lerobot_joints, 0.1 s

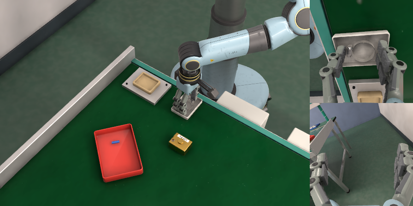R joints -2 43 43 -34 79 -104, 397 -490 154, 72 68 -10, 62 -71 -33, 104. L joints -19 37 96 37 -76 -49, 259 444 17, -1 -1 -100, 79 62 -1, 54. Torso joints 572. Camera 469 1239 1103, -8 -60 -80, -99 15 -1
{"right_j1.pos": -1.8, "right_j2.pos": 43.0, "right_j3.pos": 43.4, "right_j4.pos": -34.2, "right_j5.pos": 78.5, "right_j6.pos": -103.9, "right_grip.pos": 100, "left_j1.pos": -18.8, "left_j2.pos": 36.8, "left_j3.pos": 95.6, "left_j4.pos": 36.6, "left_j5.pos": -75.6, "left_j6.pos": -48.8, "left_grip.pos": 52, "t1.pos": 572.2}

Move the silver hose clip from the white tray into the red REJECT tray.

{"right_j1.pos": -1.8, "right_j2.pos": 43.0, "right_j3.pos": 43.4, "right_j4.pos": -34.2, "right_j5.pos": 78.5, "right_j6.pos": -103.9, "right_grip.pos": 100, "left_j1.pos": -18.7, "left_j2.pos": 36.4, "left_j3.pos": 95.0, "left_j4.pos": 36.1, "left_j5.pos": -75.1, "left_j6.pos": -49.1, "left_grip.pos": 52, "t1.pos": 572.2}
